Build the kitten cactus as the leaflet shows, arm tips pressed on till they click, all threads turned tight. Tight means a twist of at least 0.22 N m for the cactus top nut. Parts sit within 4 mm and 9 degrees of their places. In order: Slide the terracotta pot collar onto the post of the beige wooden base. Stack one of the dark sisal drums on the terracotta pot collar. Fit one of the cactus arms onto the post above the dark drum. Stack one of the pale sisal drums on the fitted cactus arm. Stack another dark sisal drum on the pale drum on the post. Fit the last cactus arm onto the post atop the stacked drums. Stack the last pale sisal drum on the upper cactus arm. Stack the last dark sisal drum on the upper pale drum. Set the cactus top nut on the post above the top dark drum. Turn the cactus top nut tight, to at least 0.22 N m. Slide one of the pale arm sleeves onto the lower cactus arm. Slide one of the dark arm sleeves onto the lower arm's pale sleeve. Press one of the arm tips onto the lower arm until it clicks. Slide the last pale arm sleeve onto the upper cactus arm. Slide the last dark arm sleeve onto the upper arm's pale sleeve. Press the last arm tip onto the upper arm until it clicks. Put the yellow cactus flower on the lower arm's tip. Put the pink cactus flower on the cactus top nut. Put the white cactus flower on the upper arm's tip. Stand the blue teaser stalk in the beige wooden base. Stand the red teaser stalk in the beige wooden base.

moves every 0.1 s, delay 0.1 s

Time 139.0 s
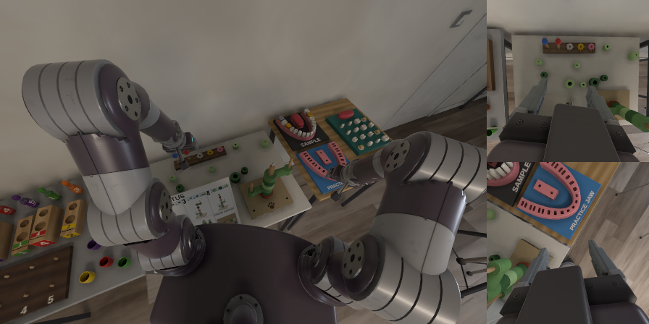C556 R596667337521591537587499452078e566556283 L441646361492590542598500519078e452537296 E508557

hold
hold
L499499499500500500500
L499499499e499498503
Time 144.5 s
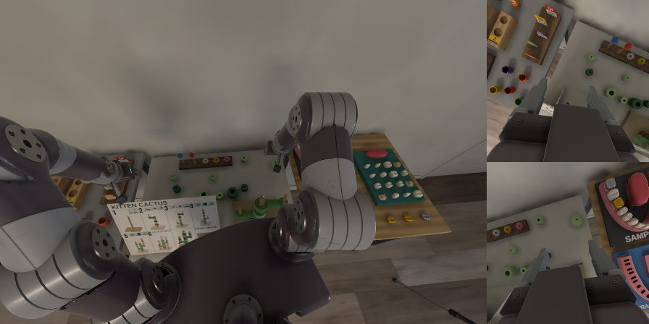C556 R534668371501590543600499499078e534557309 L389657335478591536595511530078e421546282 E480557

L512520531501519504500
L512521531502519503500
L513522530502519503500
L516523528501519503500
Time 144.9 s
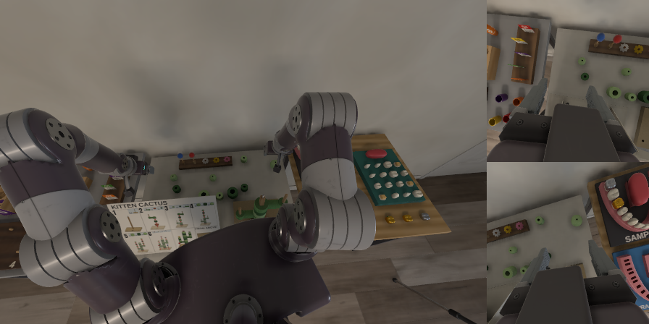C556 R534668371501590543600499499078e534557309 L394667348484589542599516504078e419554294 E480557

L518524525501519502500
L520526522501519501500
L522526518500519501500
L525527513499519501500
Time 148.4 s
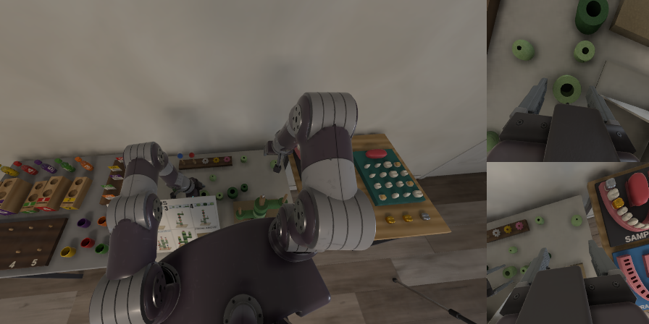C556 R534668371501591542600499499078e534557309 L447728346537593509525500403078e429607323 E480557

L500504499
L500504499
L500505499
L500505499
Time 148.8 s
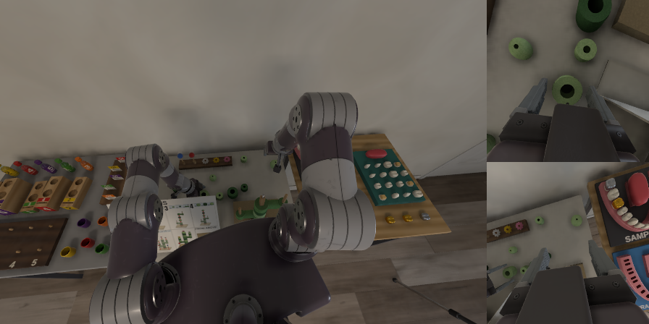C556 R534668371501591543600499499078e534557309 L447731346537593509525500403078e429610323 E480557

L500505499
L500505499
L500503499
L500501499
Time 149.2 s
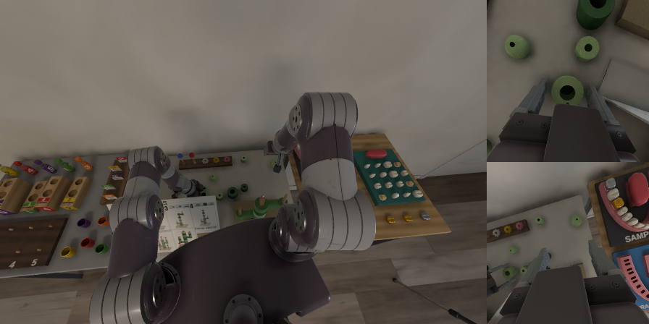C556 R534668371501591542600499499078e534557309 L448733346537593509525500403078e430612323 E480557

hold
L500499499500500500460
L500499499500500500460
L500499499500500500460
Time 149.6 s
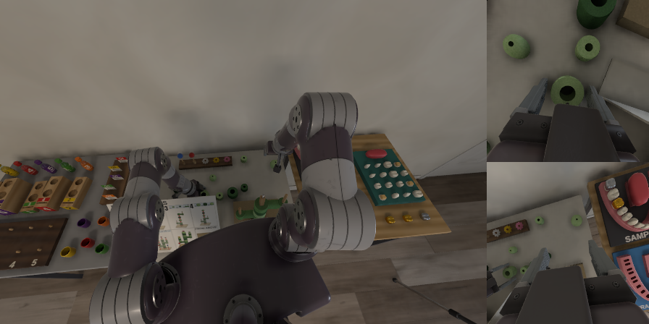C556 R534668371501591542600499499078e534557309 L448734346537593509525500403064e430613323 E480557

L500499499500500500490
L500499499500500500490
L500499499500499500490
hold
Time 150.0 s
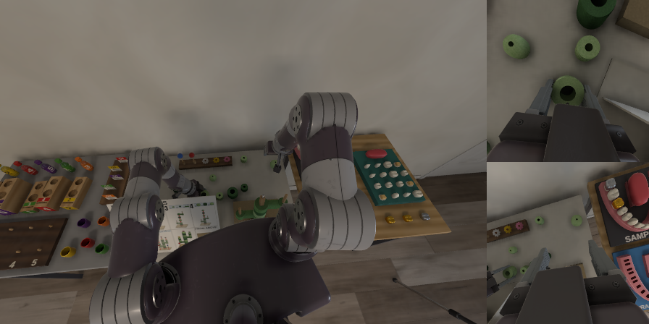C556 R534668371501591542600499499078e534557309 L448734346537593509525500403056e430613323 E480557

L500499499500500500500
hold
hold
hold
L500487499
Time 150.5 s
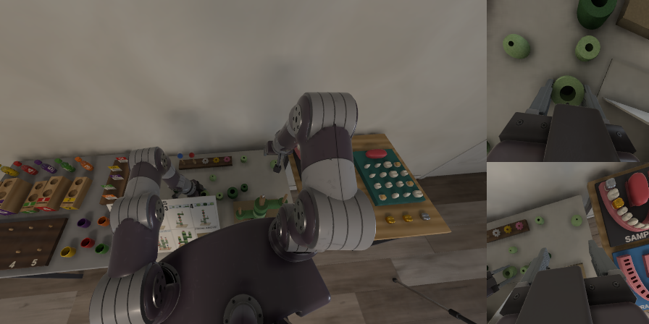C556 R534668371501591542600499499078e534557309 L448734346536593509525500403056e430613323 E480557

L501473499
L508461500500501500500
L516454501500503500500
L524451502499504500500
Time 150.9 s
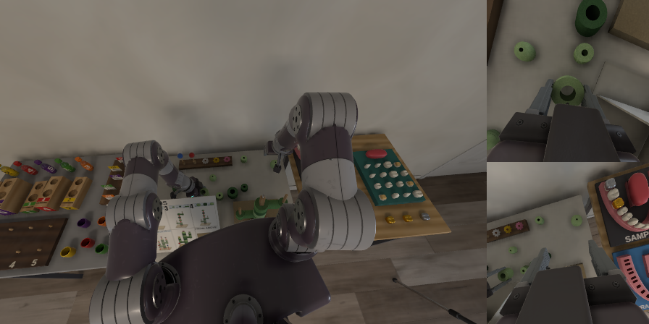C556 R534668371501591542600499499078e534557309 L449724346536593510525500403056e431603323 E480557

L529453502499505499500
L532454501500506499500
L532454500500506500500
L532455496499506500500
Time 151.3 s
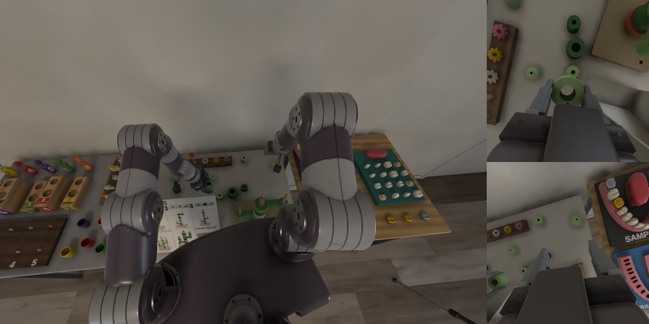C556 R534668371501591542600499499078e533557309 L460704348537593507518500402056e440584320 E480557

L533456493500507499500
L534456490500507499500
L534458487499507499500
L535459484499507499500
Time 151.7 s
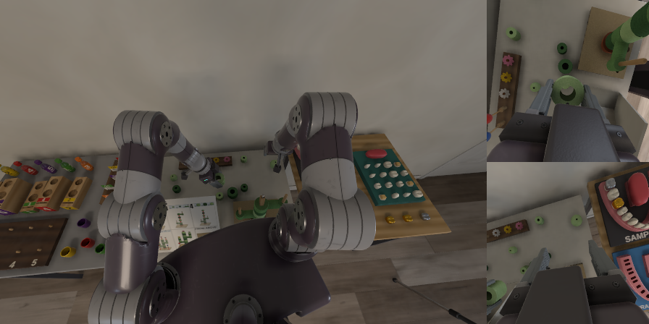C556 R534668371501591542600499499078e533557309 L474685346537593504509501400056e450569313 E480557

L535460480500508500500
L534461477500508500500
L535462474499508499500
L535464472499509499500
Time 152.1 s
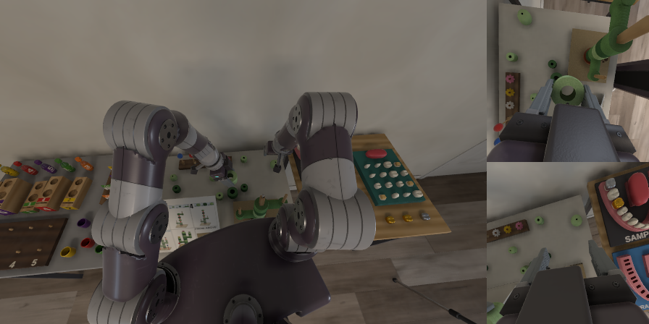C556 R534668371501591542600499499078e533557309 L488668338537593500499500400056e458556301 E480557

L534466471500510499500
L534468471500510499500
L536468470499510500500
L534473472499510500500
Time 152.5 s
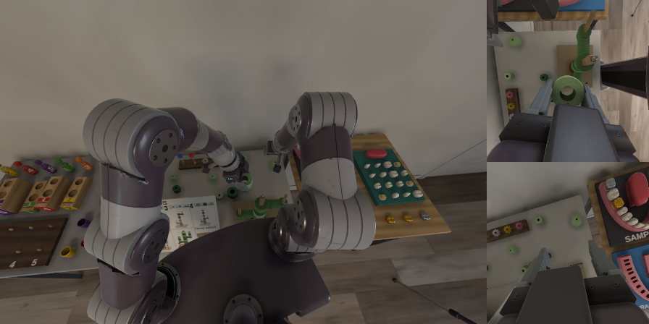C556 R534668371501591542600499499078e533557309 L503654327537593495485501401056e464546289 E480557

L531479475500509499500
L524488482500506499500
L516496489
L508499495
